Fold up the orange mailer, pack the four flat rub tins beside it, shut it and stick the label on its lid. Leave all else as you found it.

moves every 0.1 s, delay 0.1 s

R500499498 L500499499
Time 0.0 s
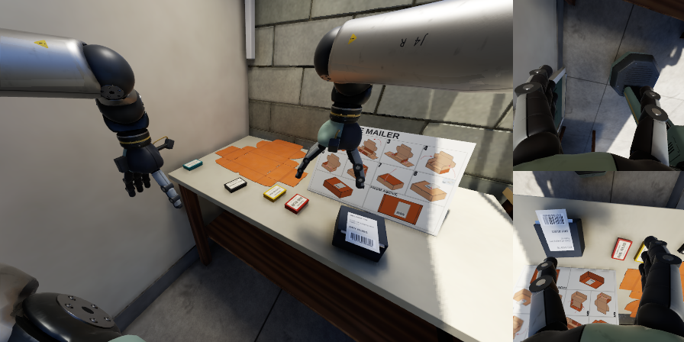C532 R547561349500600500409500542126t500425645i523574647m500574647r477574647e558496271 L433575344500600500590500457126t500576645i523426647m500426647r477426647e394494279 E526531

R500498498 L501498499
R501495499e499497501 L501494498e501495502
R501490499e500492502 L500489498e500490501
R501486498e500487502 L500485498e500486502
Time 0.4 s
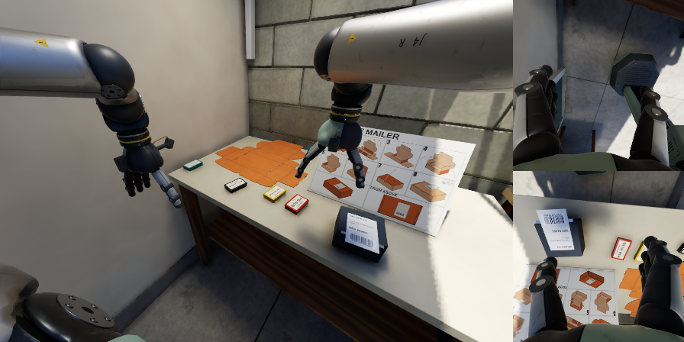C532 R548561349500600500409500542126t500425645i523574647m500574647r477574647e558497270 L433575344500600499590500457126t500576645i523426647m500426647r477426647e394495278 E526531

R500482498e499484501 L501482499e500483502
R500478498e497481501 L501478499e501480502
R500474498e495480501 L500474499e502477500
R501474498e495480501 L500474498e503477500
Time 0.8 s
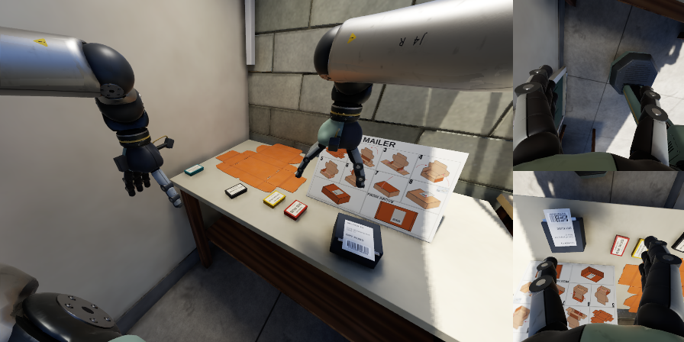C532 R547560349500600500409500542126t500425645i523574647m500574647r477574647e557497270 L433574344500600499590500457126t500576645i523426647m500426647r477426647e394495278 E526531

R501477498e496481501 L501476498e502478501
R501479499e498482502 L501478499e501480502
R500479499e498481502 L500479499e501479502
R500479498e499481501 L500479499e500479502
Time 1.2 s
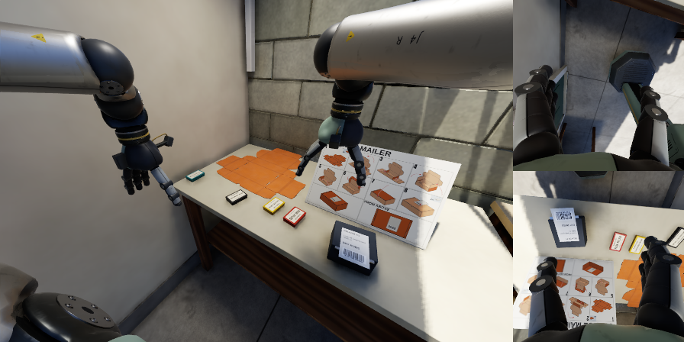C532 R548559349500600500409500542126t500425645i523574647m500574647r477574647e556497270 L433573344500600500590500457126t500576645i523426647m500426647r477426647e395494278 E526531

R500480498e500481501 L501480498e500480502
R501479498e499481502 L501479498e500480502
R501478498e498481502 L500477499e501479502
R500479498e499481502 L500478499e501479502
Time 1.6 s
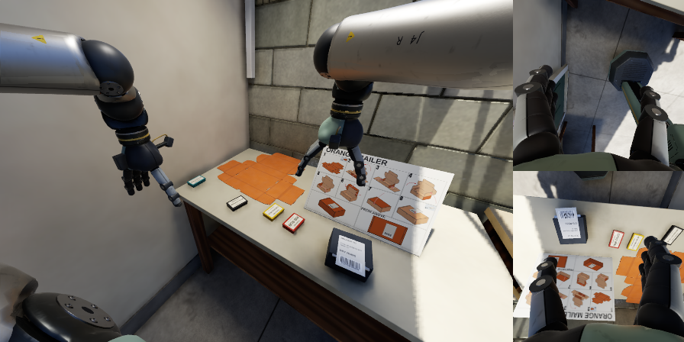C532 R548559349500600500409500542126t500425645i523574647m500574647r477574647e556497270 L433574344500600499590500457126t500576645i523426647m500426647r477426647e395495278 E526531

R500479498e499481501 L501479498e501480502
R501479498e499481501 L501479498e500480502
R501479498e499482502 L500479498e501480502
R501478498e498481502 L500478499e501479502
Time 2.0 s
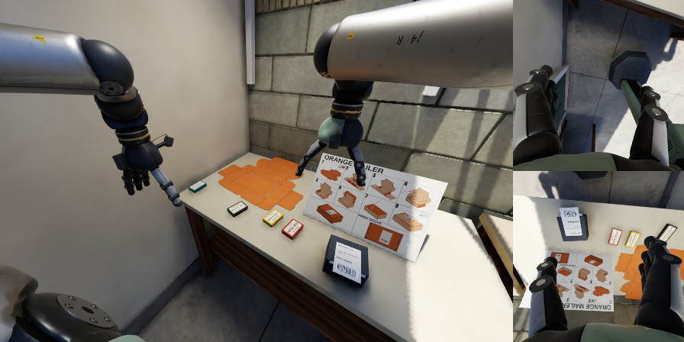C532 R548559349500600500409500542126t500425645i523574647m500574647r477574647e556497270 L433574344500600499590500457126t500576645i523426647m500426647r477426647e395495278 E526531

R500479498e498481501 L501478499e501479502
R500481498e499481502 L501480498e500480502
R501479498e499481502 L501478498e501479502
R501479498e499481502 L500478499e501479502
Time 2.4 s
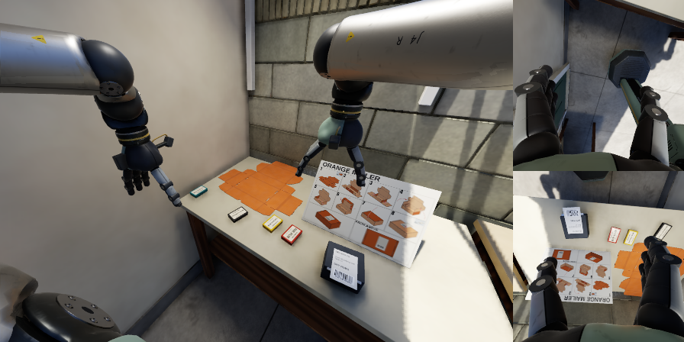C532 R547559349500600500409500542126t500425645i523574647m500574647r477574647e556497270 L433574344500600499590500457126t500576645i523426647m500426647r477426647e395495278 E526531

R501479498e499481501 L500478499e501479502
R500480498e499482502 L501480498e500481502
R501478498e498481502 L501478498e501480502
R501479498e498481502 L500478498e501479502
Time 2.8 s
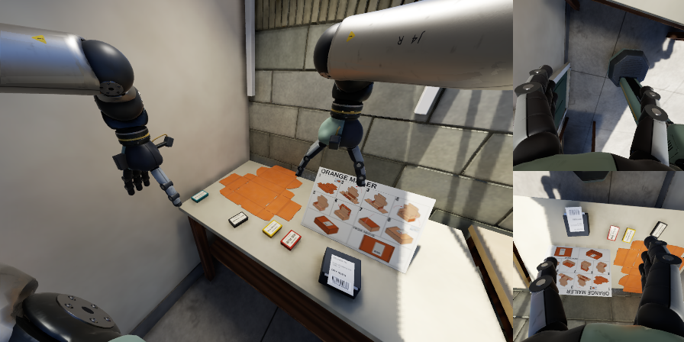C532 R547559349500600500409500542126t500425645i523574647m500574647r477574647e557497270 L433574344500600499590500457126t500576645i523426647m500426647r477426647e395495278 E526531

R500480498e499481502 L500480498e500480502
R500483498e502482502 L501483498e499481504
R501488498e503485503 L501487499e499485504
R501493498e501492502 L501492499e500492503
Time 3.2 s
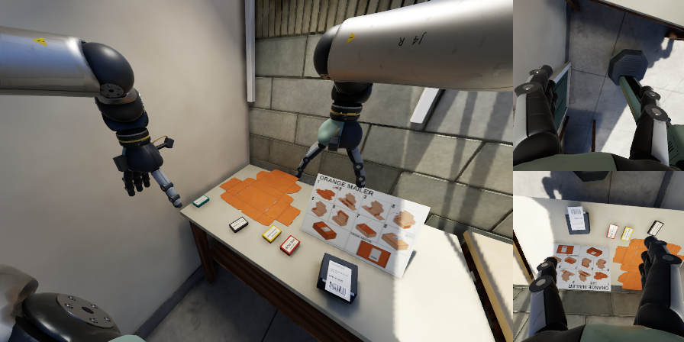C532 R548561349500600500409500542126t500425645i523574647m500574647r477574647e557497270 L433575344500600500590500457126t500576645i523426647m500426647r477426647e394495278 E526531

hold
L500498498
hold
hold
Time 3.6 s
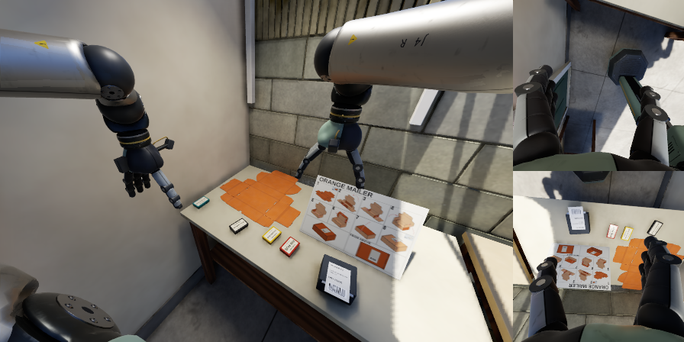C532 R547561349500600500409500542126t500425645i523574647m500574647r477574647e558496270 L433575344500600499590500457126t500576645i523426647m500426647r477426647e394494278 E526531

hold
hold
L501499498500499500500
L499500498500497499500
L497502498500495499500
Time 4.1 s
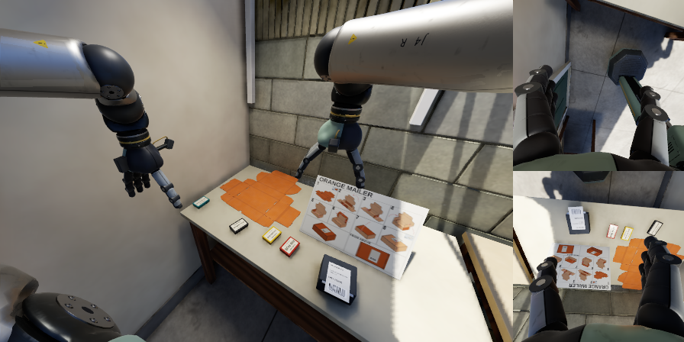C532 R547561349500600500409500542126t500425645i523574647m500574647r477574647e558496270 L433575344500600499590500457126t500576645i523426647m500426647r477426647e394494278 E526531

L495503498500492498500
L494505498500490497500
L494507498500487496500
L493510498500484496500e487512498
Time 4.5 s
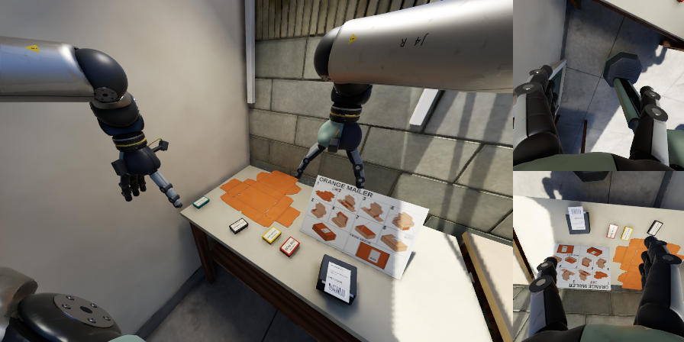C532 R547561349500600500409500542126t500425645i523574647m500574647r477574647e558496270 L431577343504600499595496468126t500576645i523426647m500426647r477426647e390497278 E526531

R501499498 L493512497499482495500e486514498
L494514497498480494500e484518499
L495517497497479494500
L497520496496477493500
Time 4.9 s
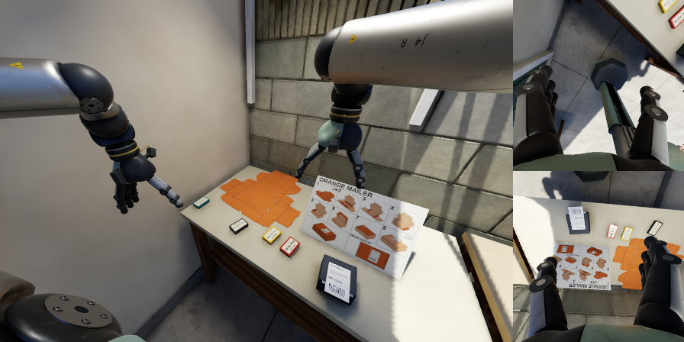C532 R548561349500600500409500542126t500425645i523574647m500574647r477574647e558496270 L428583343512599500599488495126t500576645i523426647m500426647r477426647e384504276 E526531

L499521496495476493500
L502524496493474493500
L506526496492474493500e484533508
L511527496491474493500e484537510
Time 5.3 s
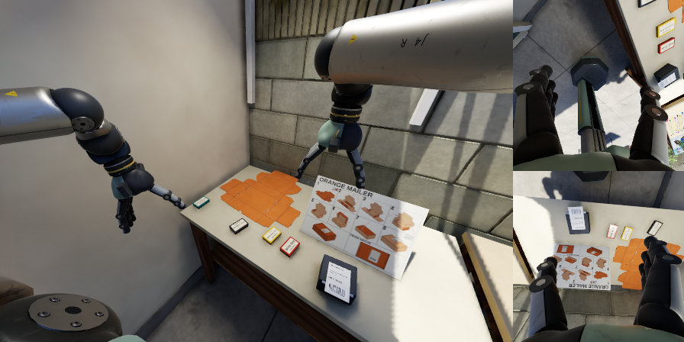C532 R548561349500600500409500542126t500425645i523574647m500574647r477574647e558496270 L428593342523597498592479532126t500576645i523426647m500426647r477426647e376516276 E526531

L515527496490474493500e487536511
L519528496488474494500e489536514
L524528495487474494500e494537518
L529527495486475495500e496537520
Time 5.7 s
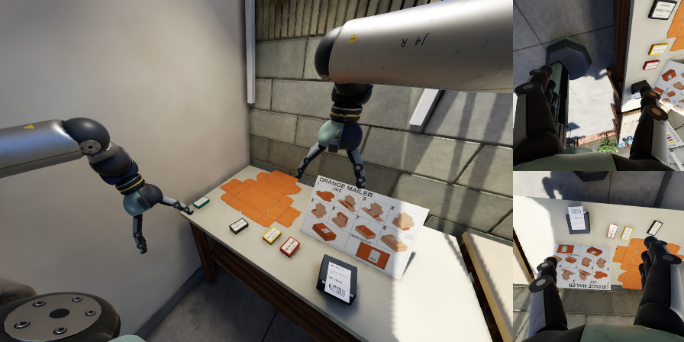C532 R548561349500600500409500542126t500425645i523574647m500574647r477574647e558496270 L435606341535594494570478568126t500576645i523426647m500426647r477426647e370532281 E526531

L533526494485476496500e500536523
L535524493484477498500e504533526
L538521492484478500500e507532529
L540519491484479501500e511527530
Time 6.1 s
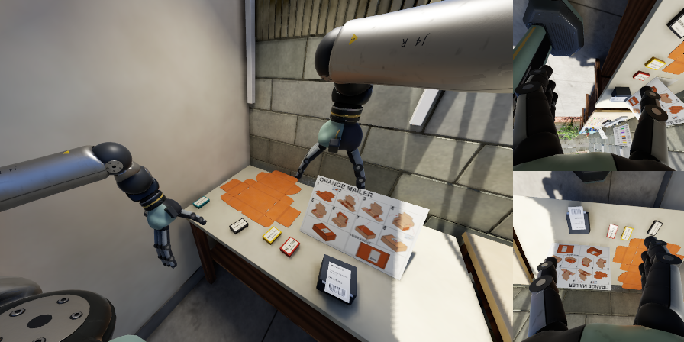C532 R548561349500600500409500542126t500425645i523574647m500574647r477574647e558496270 L449617339543589487539494592126t500576645i523426647m500426647r477426647e369547290 E526531

L540517491485481502500e514522531
L539515489485481504500e517520532
Re498502502 L539513488486481506500e520516533
L535511488487483508500e521510533
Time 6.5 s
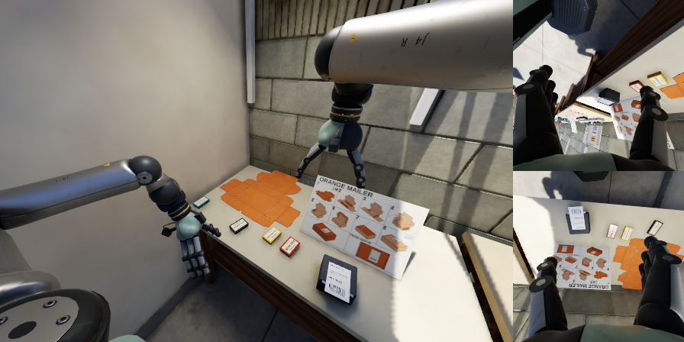C532 R548561349500600500409500542126t500425645i523574647m500574647r477574647e558496270 L467625335545587480509518598126t500576645i523426647m500426647r477426647e375558304 E526531

L533508489489483509500e523505533
L529509488490483510500e524502530
L525508488492484511500e525497528
L521506490494484512500e526492526
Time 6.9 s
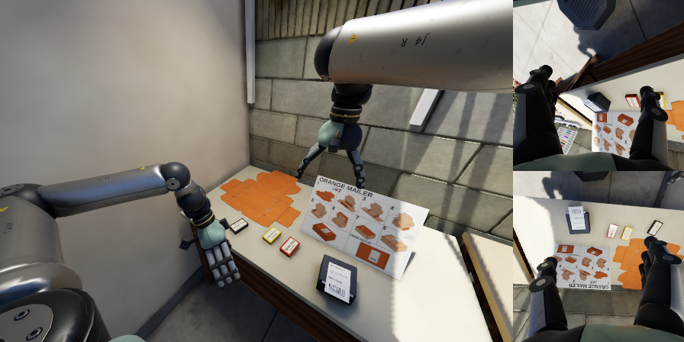C532 R548561349500600500409500542126t500425645i523574647m500574647r477574647e558496270 L481631330539589475480534592126t500576645i523426647m500426647r477426647e385561317 E526531

L518506492496483513500e527490526
L514505493498484513500e527487523
L510504495499484512500e524484519
L506504497500484511500e522483515
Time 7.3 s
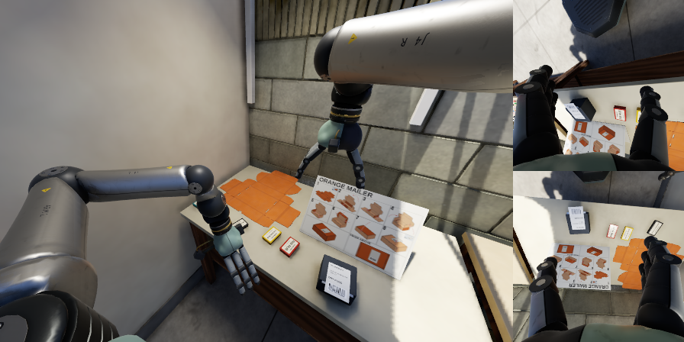C532 R547561349500600500409500542126t500425645i523574647m500574647r477574647e558496270 L488634327527594478452533581126t500576645i523426647m500426647r477426647e397556329 E526531

L503503499502485511500e524482513
L501502501503486510500e521483511
L499501502503486510500e521481509
L498501503504487509500e519483508
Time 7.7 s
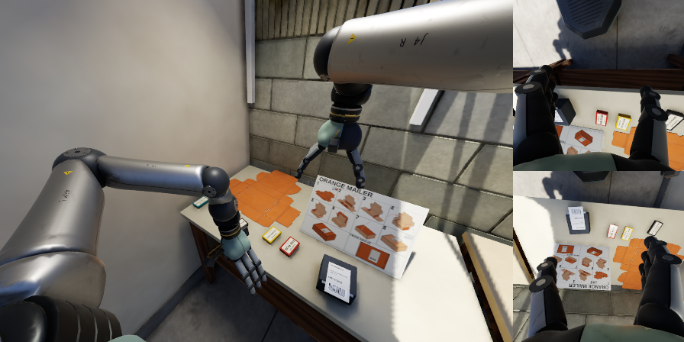C532 R547561349500600500409500542126t500425645i523574647m500574647r477574647e558496270 L489635327515598485429522567126t500576645i523426647m500426647r477426647e406548334 E526531

L497501504505488508500e516484506
L497499504505489506500e514483503
L496499504504490505500e512486502
L496499504504492504500e510490502
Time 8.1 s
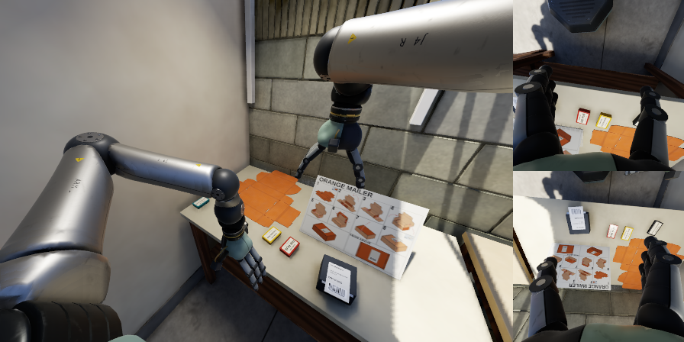C532 R547561349500600500409500542126t500425645i523574647m500574647r477574647e557496270 L487636330506600494416508553126t500576645i523426647m500426647r477426647e413540337 E526531

L497499503504494504500e509490502
L498499502503495503500
L499498501502497502500
L499498500
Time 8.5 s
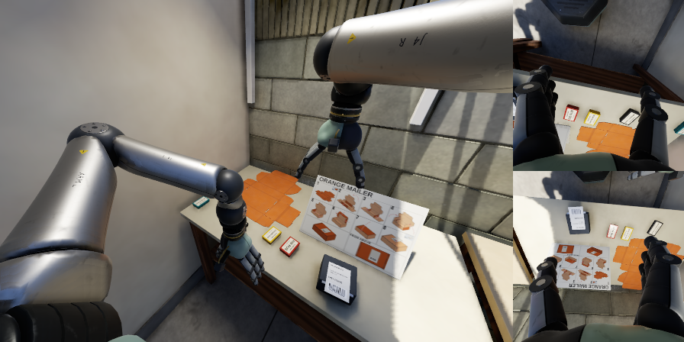C532 R547561349500600500409500542126t500425645i523574647m500574647r477574647e557496270 L485636332501600499410501544126t500576645i523426647m500426647r477426647e417536337 E526531

L500499499500499500500
hold
hold
hold
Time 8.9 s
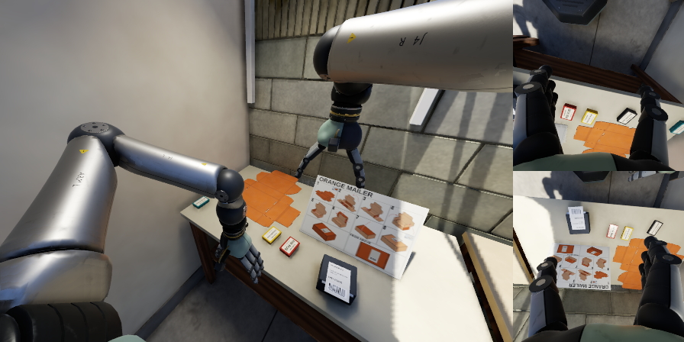C532 R547561349500600500409500542126t500425645i523574647m500574647r477574647e557496270 L485636332500600500410500543126t500576645i523426647m500426647r477426647e417536337 E526531

hold
L501499498
L501498497
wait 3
E488510
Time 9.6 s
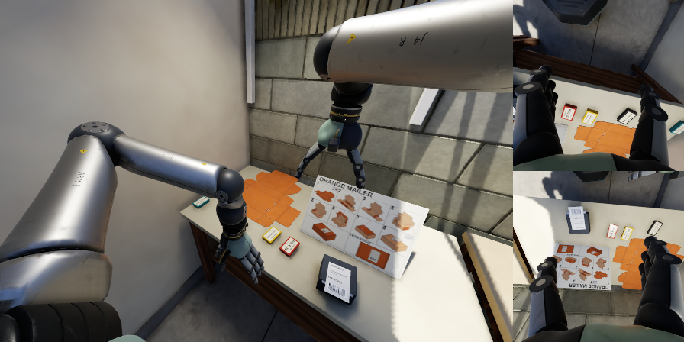C532 R547561349500600500409500542126t500425645i523574647m500574647r477574647e557496270 L485635332500600500410500543126t500576645i523426647m500426647r477426647e417536337 E526531

E462530
E432554
E413568
E415567
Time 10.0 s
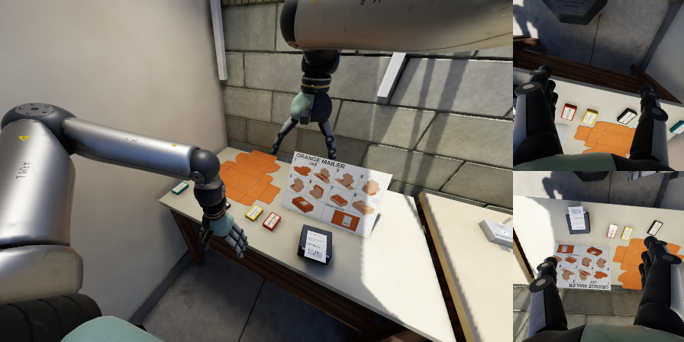C540 R525558356500600500403500525126t500425645i523574647m500574647r477574647e549493281 L467633329500600500403500526126t500576645i523426647m500426647r477426647e399533322 E515540

E438549
hold
hold
hold
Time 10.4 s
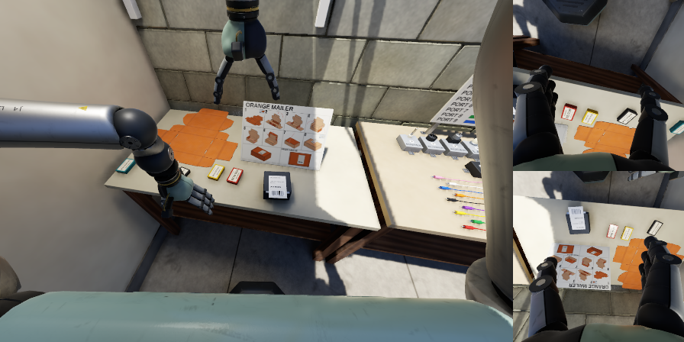C552 R493555360500600500400500500126t500425645i523574647m500574647r477574647e535490294 L444629319500600500400500500126t500576645i523426647m500426647r477426647e380530295 E500551

hold
hold
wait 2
B504503504
B512509514
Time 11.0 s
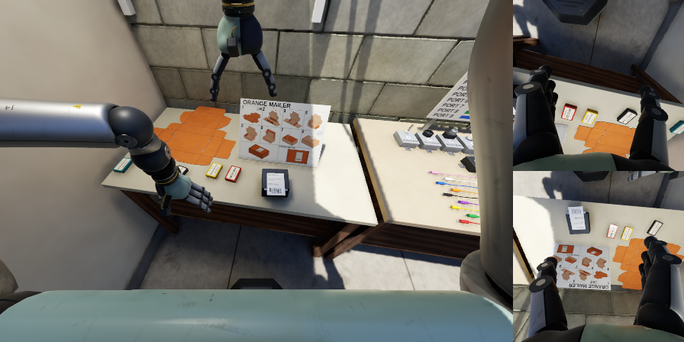C553 R492555361500600500400500499126t500425645i523574647m500574647r477574647e535490294 L443629319500600500400500499126t500576645i523426647m500426647r477426647e379530294 E500552

B522518527
B530526539
B538533548
R495500500 B544538555
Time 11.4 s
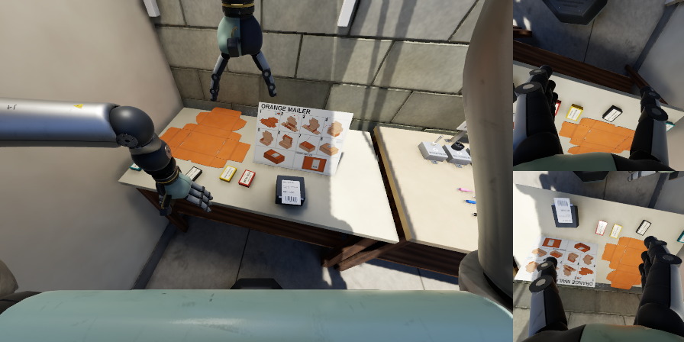C552 R491555361499600500400499499126t500425645i523574647m500574647r477574647e536490293 L442629320500600500400500499126t500576645i523426647m500426647r477426647e381530295 E500552

B546541559
B546541560
B544538557
B540535552
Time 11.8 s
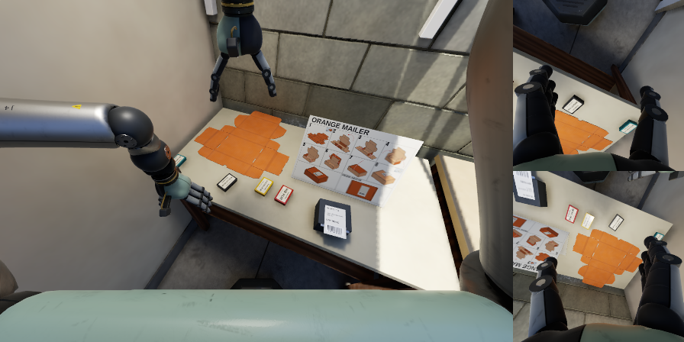C553 R491555360500600500400500499126t500425645i523574647m500574647r477574647e539490290 L443629318500600500400500499126t500576645i523426647m500426647r477426647e383530293 E500552

B533530543
B525522533
B516513521
B507505509
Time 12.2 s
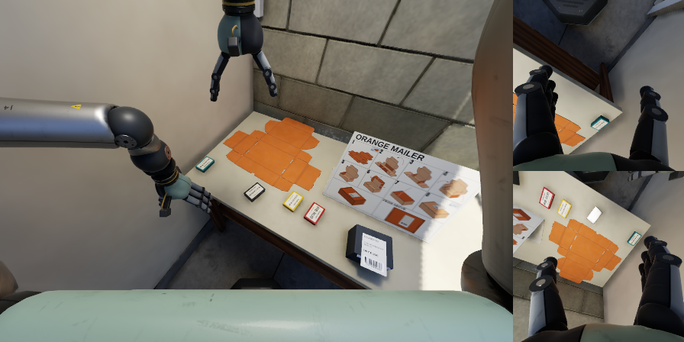C553 R492555360501600500400501499126t500425645i523574647m500574647r477574647e538489291 L444629318501600500400501499126t500576645i523426647m500426647r477426647e383530292 E500552

hold
hold
hold
hold
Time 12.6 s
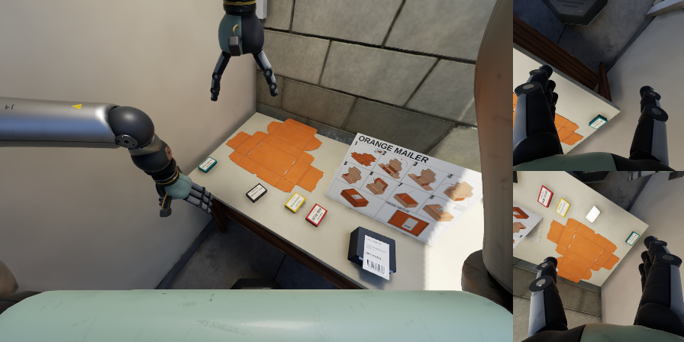C552 R492554360500600500400500499126t500425645i523574647m500574647r477574647e535489295 L443629319500600500400500499126t500576645i523426647m500426647r477426647e379530295 E500552

hold
hold
hold
hold
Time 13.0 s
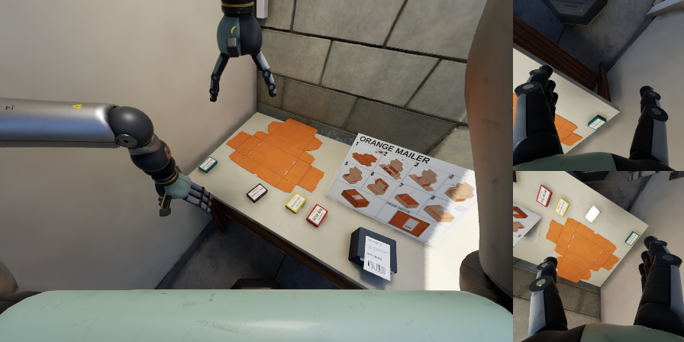C553 R492555360500600500400500499126t500425645i523574647m500574647r477574647e535490294 L443629319500600500400500499126t500576645i523426647m500426647r477426647e380530293 E500552

hold
R504525496500507500500t500501500i500499500m500499500r500499500e517505513
R506551495500514500500t500505500i500495500m500495500r500495500e534513526
R509561495500517500500t500508500i500492500m500492500r500492500e537522531
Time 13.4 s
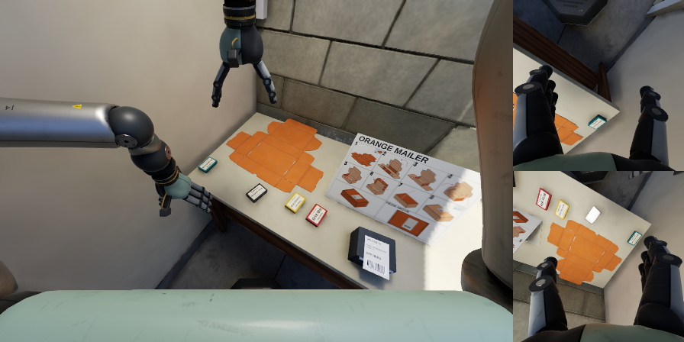C552 R492562360500600500400500506126t500425645i523573647m500573647r477573647e538490297 L443629319500600500400500499126t500576645i523426647m500426647r477426647e380530294 E500552

R509559495500517500500t500510500i500490500m500490500r500490500e530527530
R508558494500517500500t500510500i500490500m500490500r500490500e525529526
R507557493501517500500t500508500i500489500m500489500r500489500
R508558492501517500500t500507499i500489499m500489499r500489499
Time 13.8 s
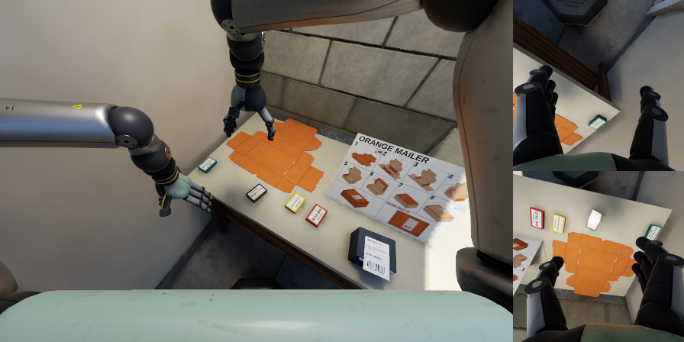C553 R495589358501600500405501532106t500436646i523561647m500561647r477561647e552501308 L443629318500600500400500499126t500576645i523426647m500426647r477426647e379530293 E500552

R508558493500517501500t500506499i500490499m500490499r500490499
R508557495500516501500t500506500i500496500m500496500r500496500e510534518
R509559495500517500500t500507499i500497500m500497500r500497500e508538517
R508558494501517500500t500499500i500497500m500497500r500497500
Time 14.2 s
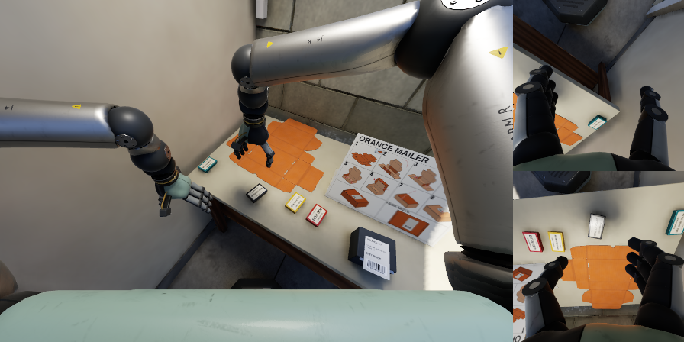C553 R498615356500600500416500555090t500443645i523551646m500551646r477551646e559516318 L443629319500600500400500499126t500576645i523426647m500426647r477426647e379530294 E500552

R508557494501516500500t500506501i500493500m500493500r500493500
R506552495500512500500t500500499i500499500m500499500r500499500
R505548496500509500500t500504499
R503543497t500503499
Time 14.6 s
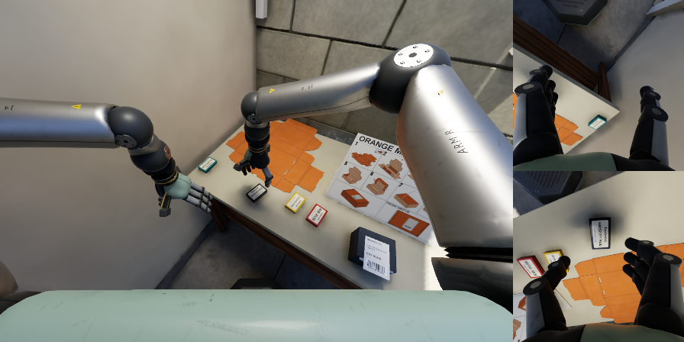C553 R501639354500600499430501572083t500446645i523547646m500547646r477547646e561533324 L443629318500600500400500499126t500576645i523426647m500426647r477426647e379530293 E500552

R501535498501501501500t500503500e494521503
R501521499e495511501
Re499506501
R502498498500500500500
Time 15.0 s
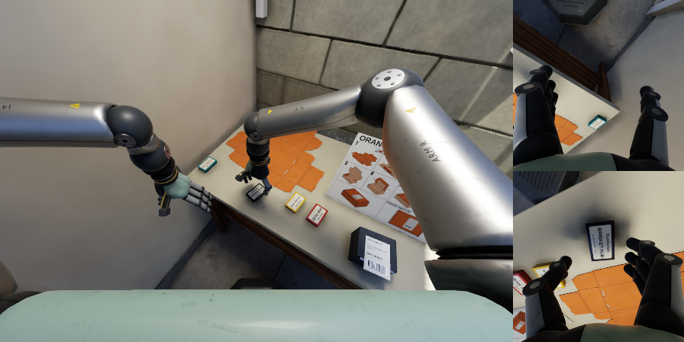C553 R501652354500600500432500573082t500449645i523548646m500548646r477548646e559542325 L443629318500600500400500499126t500576645i523426647m500426647r477426647e379529293 E500552

hold
R501502499t500502500i500498500m500498500r500498500
R498513502500499500500t500505500i500495500m500495500r500495500
R496526503t500506500i500496500m500496500r500496500
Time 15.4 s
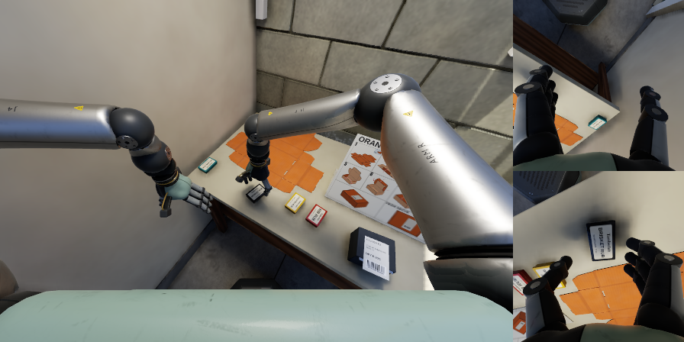C553 R501654354500600500432500573080t500450645i523548646m500548646r477548646e560544326 L443630318500600500400500499126t500576645i523426647m500426647r477426647e379530294 E500552

R497531502500499500500t500501500i500499500m500499500r500499500
R500528501t500502500i500499500m500499500r500499500
R501517499t500505500i500495500m500495500r500495500e493510501
Rt500499500i500499500m500499500r500499500
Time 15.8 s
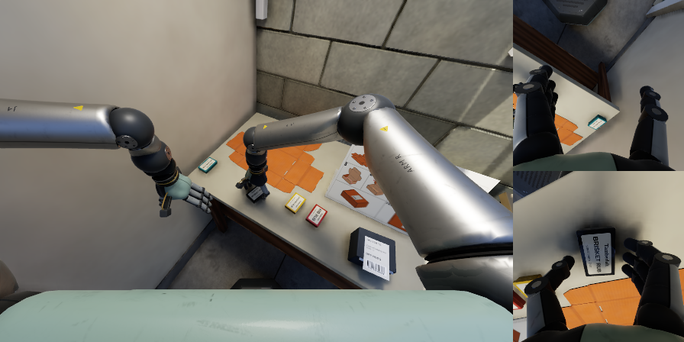C553 R500667355500600499431501573074t500453645i523545646m500545646r477545646e555553326 L443630318500600500400500499126t500576645i523426647m500426647r477426647e379530294 E500552

Rt500502500i500499500m500499500r500499500
Rt500499500i500501500m500501500r500501500
Ri500501500m500501500r500501500
hold
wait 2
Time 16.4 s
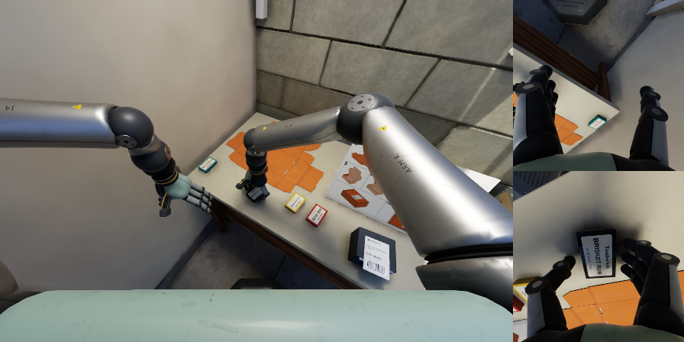C553 R500666355500600500431500573071t500454645i523543646m500543646r477543646e555552326 L443629318500600500400500499126t500576645i523426647m500426647r477426647e379530294 E500552

hold
R502500499
R502502499
R501504499
R500505499
R501505499
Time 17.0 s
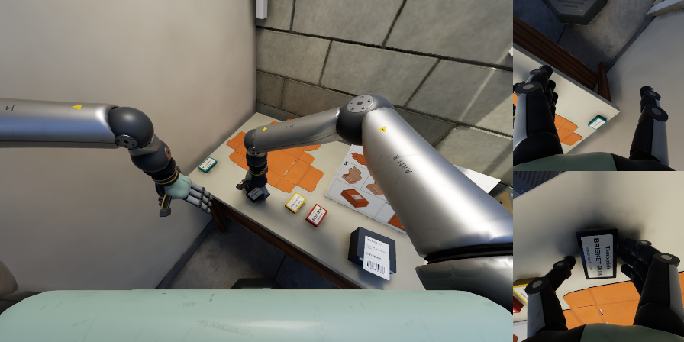C553 R500668355500600500431500573071t500454645i523544646m500544646r477544646e555553326 L443629318500600500400500499126t500576645i523426647m500426647r477426647e379530294 E500552

R501505498
R501505498
R501505499
R501499499
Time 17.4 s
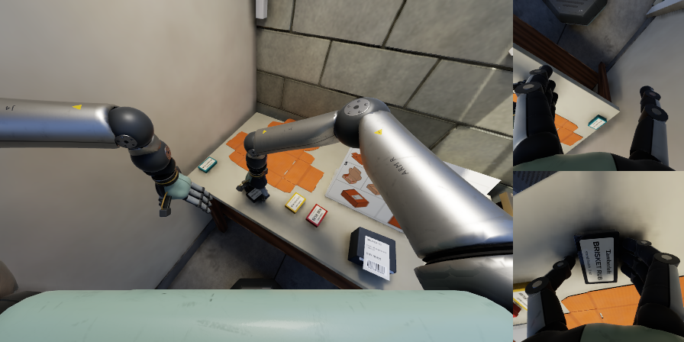C553 R500670355500600500431500573071t500454645i523543646m500543646r477543646e554555326 L443629319500600500400500499126t500576645i523426647m500426647r477426647e379530294 E500552

hold
hold
hold
hold
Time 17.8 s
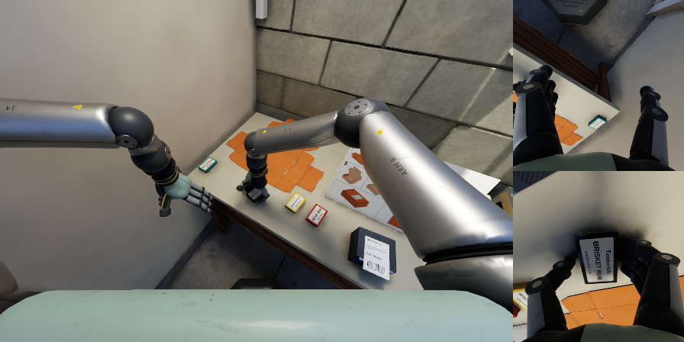C553 R500670355500600500431500573071t500454645i523544646m500543646r477543646e554555326 L443629319500600500400500499126t500576645i523426647m500426647r477426647e379530294 E500552

hold
R501498499500499500500t500502500i500497500m500497500r500497500
R501497499t500506500i500494500m500494500r500494500
R501497499t500509500i500491500m500491500r500491500
Rt500507500i500494500m500494500r500494500
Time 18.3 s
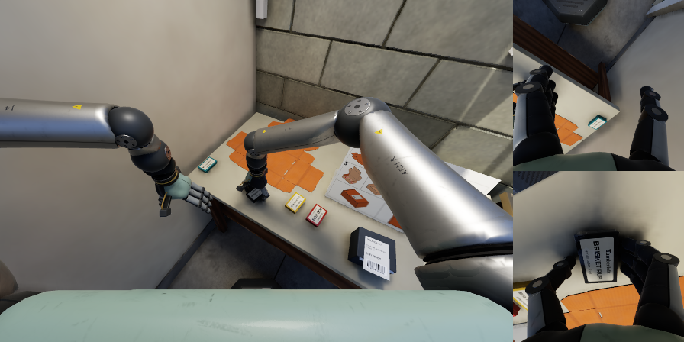C553 R500669355500600500431500572068t500456645i523542646m500542646r477541646e554554326 L443629318500600500400500499126t500576645i523426647m500426647r477426647e379530294 E500552

Rt500505500i500497500m500497500r500497500
Rt500501500
Rt500503500i500496500m500496500r500496500
Ri500499500m500499500r500499500
Rt500511498i500495499m500495499r500495499
Rt500518496i500492499m500492499r500492499
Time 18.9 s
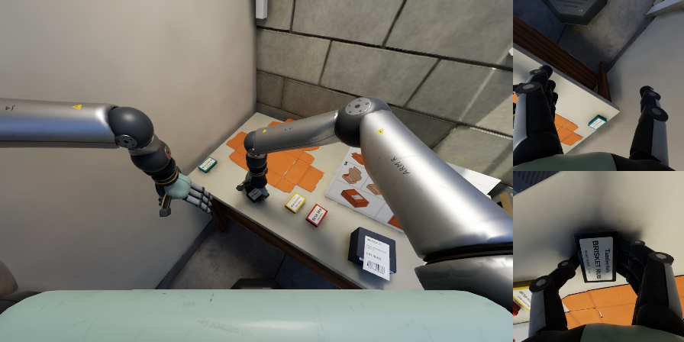C553 R500669355500600500431500572053t500464645i523535646m500535646r477535646e554554326 L443629318500600500400500499126t500576645i523426647m500426647r477426647e379530294 E500552

Rt500520495i500490498m500490498r500490498
Ri500489499m500489499r500489499
Rt500517497
Rt500516497i500490499m500490499r500490499
Rt500515497i500491499m500491499r500491499
Rt500514497i500493499m500493499r500493499
hold
R501497499t500513498i500494499m500494499r500494499
